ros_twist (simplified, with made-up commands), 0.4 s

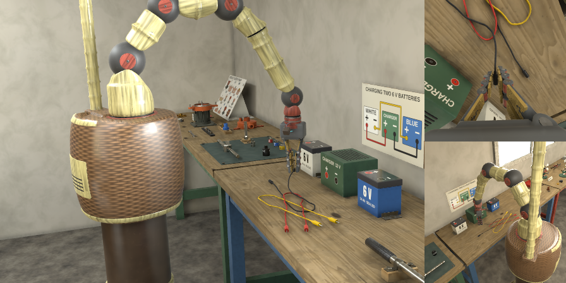R 598 -218 83, 3 2 -100, -56 83 1, 11. Base. Camera -697 -1695 643, 52 83 -22, 84 -54 -6

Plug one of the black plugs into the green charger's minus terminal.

twist: {linear: {x: -0.016, y: -0.110, z: -0.003}, angular: {x: 0.00, y: -0.01, z: -0.71}}
gripper: {position: 0.000}
cmd_vel: {linear: {x: 0.000, y: 0.000}, angular: {z: 0.000}}
